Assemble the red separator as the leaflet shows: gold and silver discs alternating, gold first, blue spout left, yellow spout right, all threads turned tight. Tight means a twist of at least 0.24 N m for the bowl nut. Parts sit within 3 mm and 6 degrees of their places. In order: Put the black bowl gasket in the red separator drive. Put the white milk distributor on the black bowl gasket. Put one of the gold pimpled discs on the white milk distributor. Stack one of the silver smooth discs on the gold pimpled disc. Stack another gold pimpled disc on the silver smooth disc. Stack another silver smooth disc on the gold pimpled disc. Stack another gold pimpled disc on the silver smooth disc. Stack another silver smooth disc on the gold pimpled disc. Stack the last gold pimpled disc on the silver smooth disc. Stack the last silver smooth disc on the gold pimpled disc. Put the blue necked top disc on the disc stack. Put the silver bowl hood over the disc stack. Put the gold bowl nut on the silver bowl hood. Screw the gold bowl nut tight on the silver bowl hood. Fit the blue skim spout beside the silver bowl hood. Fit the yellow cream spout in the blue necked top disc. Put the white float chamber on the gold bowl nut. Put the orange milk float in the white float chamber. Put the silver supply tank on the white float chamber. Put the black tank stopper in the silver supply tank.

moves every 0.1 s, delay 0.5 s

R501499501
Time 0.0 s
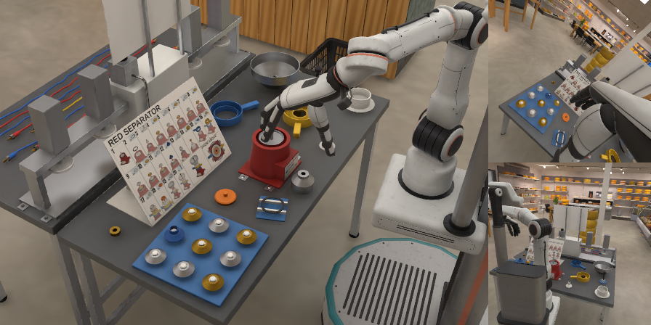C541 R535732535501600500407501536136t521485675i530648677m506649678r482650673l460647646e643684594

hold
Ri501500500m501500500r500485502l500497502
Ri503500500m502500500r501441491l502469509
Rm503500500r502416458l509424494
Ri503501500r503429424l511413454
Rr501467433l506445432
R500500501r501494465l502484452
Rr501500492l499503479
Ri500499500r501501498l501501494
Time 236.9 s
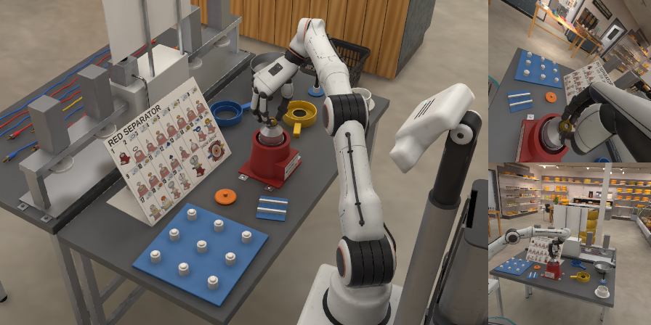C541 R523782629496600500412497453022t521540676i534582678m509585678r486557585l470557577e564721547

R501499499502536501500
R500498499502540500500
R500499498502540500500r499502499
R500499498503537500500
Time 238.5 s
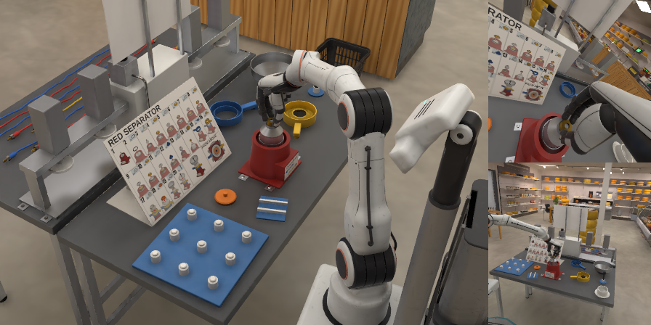C541 R523783629500600504454497589022t521541676i534583678m509585678r485561579l469559572e566690505

R500498499501524499500
R500497499500527499500
R500497499501529499500
R500497499501532498500t502521494m499487494
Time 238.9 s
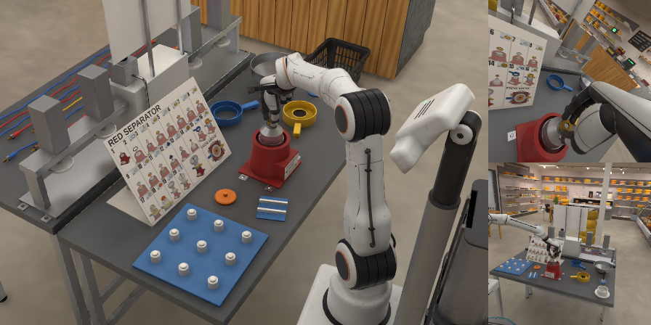C541 R523783629501600504482497598021t521541676i534583678m509586679r485561579l469559572e564689502

R500496499501538498500
R500497499500542499500
R500497499500542499500
R500497498500540499500
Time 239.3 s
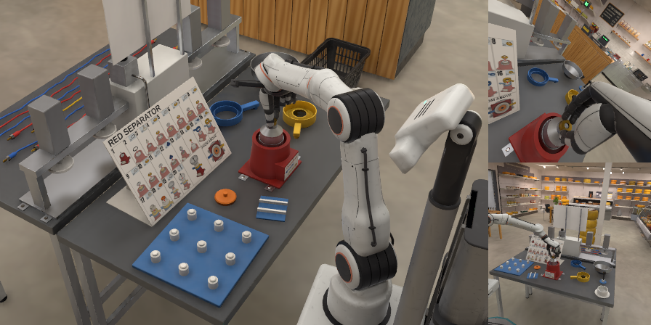C541 R523783629502600502519497598021t521541676i534583678m509586679r485561579l469559572e561690503

R500497498500539499500
R500497498500536499500
R499499498499534500500
R499504498499532500500t501511497i499493498m500491496
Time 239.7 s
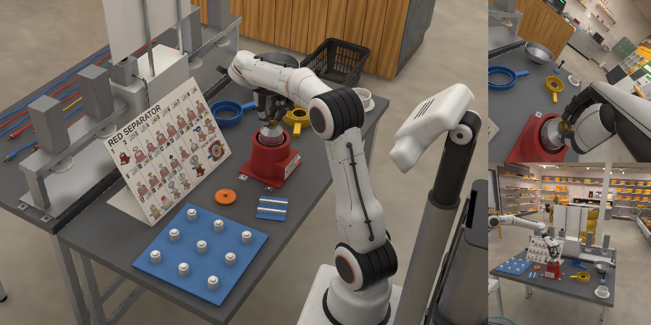C541 R524783629503600501570497572021t522541676i534583678m508585678r485561579l469559572e552695512

R499505498499522500500t502511497m500490496
Rt502512497i499493498
R498505497498502501500t502512496
hold
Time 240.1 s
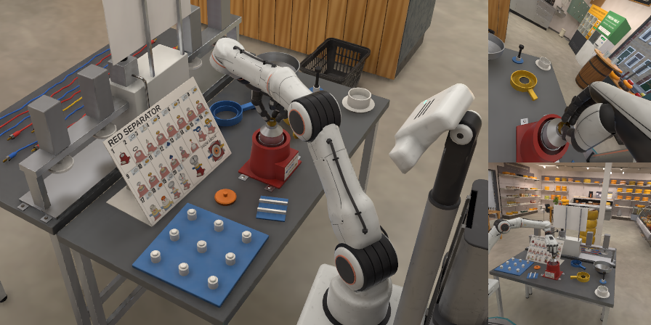C541 R524781629504600500597496523008t522551674i533578677m508583677r485561579l469559572e542707526

hold
R500499499500500500500
hold
hold
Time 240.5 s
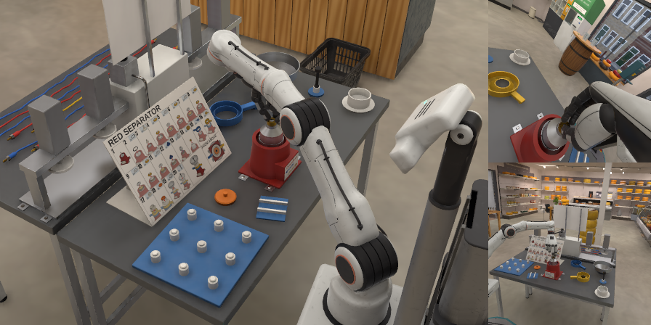C541 R524781629504600498600496498007t521552674i533577677m509584678r485561579l469559572e538718536

hold
hold
R500499499
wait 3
Rt502511496i498494497r501500500l500500501
Rt501503499i499502499m500497497r501498503l500500503
Rt500492501i501512500m500506499r501497509l501496506
Rt500487503i501513501m501511500l501496510
Rt500485503i501514502m501511501r500499506
Rt500490502m500506501r499500503l501500505
Rt500497500r499500503l501500503
